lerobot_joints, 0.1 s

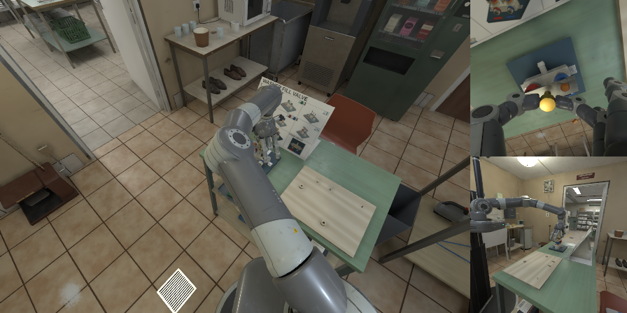R joints -51 74 -66 71 41 88 102, 706 220 119, 0 0 -100, -77 -63 0, 20, tips 0 -24 158, 30 101 174, 0 19 160, -30 96 176. Torso joints 875. Base. Camera 14 175 878, 61 16 -78, 25 -97 0
{"j1.pos": -51.1, "j2.pos": 74.3, "j3.pos": -66.2, "j4.pos": 70.7, "j5.pos": 40.7, "j6.pos": 87.8, "j7.pos": 101.9, "grip.pos": 13, "thumb_x.pos": 0.0, "thumb_y.pos": -24.4, "thumb_z.pos": 157.7, "index_x.pos": 30.3, "index_y.pos": 100.7, "index_z.pos": 174.2, "middle_x.pos": 0.0, "middle_y.pos": 18.7, "middle_z.pos": 159.8, "ring_x.pos": -30.3, "ring_y.pos": 96.0, "ring_z.pos": 176.0, "t1.pos": 874.7, "forward.pos": 0.0, "left.pos": 0.0, "turn_left.pos": 0.0}

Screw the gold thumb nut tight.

{"j1.pos": -52.7, "j2.pos": 77.4, "j3.pos": -71.3, "j4.pos": 71.2, "j5.pos": 44.3, "j6.pos": 91.7, "j7.pos": 125.5, "grip.pos": 3, "thumb_x.pos": 0.0, "thumb_y.pos": -16.8, "thumb_z.pos": 154.1, "index_x.pos": 30.3, "index_y.pos": 100.4, "index_z.pos": 174.4, "middle_x.pos": 0.0, "middle_y.pos": 7.9, "middle_z.pos": 154.0, "ring_x.pos": -30.3, "ring_y.pos": 95.6, "ring_z.pos": 176.2, "t1.pos": 875.0, "forward.pos": 0.1, "left.pos": 0.0, "turn_left.pos": 0.0}
